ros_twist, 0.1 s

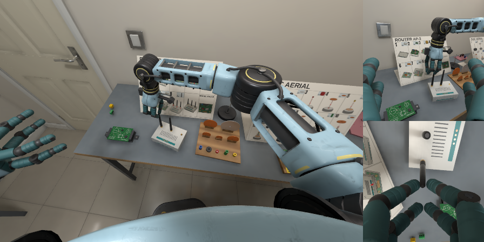R 512 57 998, 3 7 -100, -89 46 0, 7, tips 18 -12 132, 19 12 132, -19 8 131, -19 -8 131. L 339 303 1180, 71 -70 -7, -70 -71 7, 112, tips 19 66 131, 19 -66 131, -19 -66 131, -19 66 131. Base. Camera 125 -8 1456, 57 -8 -81, -14 -99 0

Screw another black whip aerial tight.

right_twist: {linear: {x: 0.000, y: 0.000, z: 0.000}, angular: {x: 0.00, y: 0.00, z: 0.00}}
right_gripper: {position: 0.016}
right_thumb: {thumb_x: 0.000, thumb_y: 0.000, thumb_z: 0.000}
right_index: {index_x: 0.000, index_y: 0.000, index_z: 0.000}
right_middle: {middle_x: 0.000, middle_y: 0.010, middle_z: -0.001}
right_ring: {ring_x: 0.000, ring_y: 0.000, ring_z: 0.000}
left_twist: {linear: {x: 0.000, y: 0.000, z: 0.000}, angular: {x: 0.00, y: 0.00, z: 0.00}}
left_gripper: {position: 0.112}
left_thumb: {thumb_x: 0.000, thumb_y: 0.000, thumb_z: 0.000}
left_index: {index_x: 0.000, index_y: 0.000, index_z: 0.000}
left_middle: {middle_x: 0.000, middle_y: 0.000, middle_z: 0.000}
left_ring: {ring_x: 0.000, ring_y: 0.000, ring_z: 0.000}
cmd_vel: {linear: {x: 0.000, y: 0.000}, angular: {z: 0.00}}
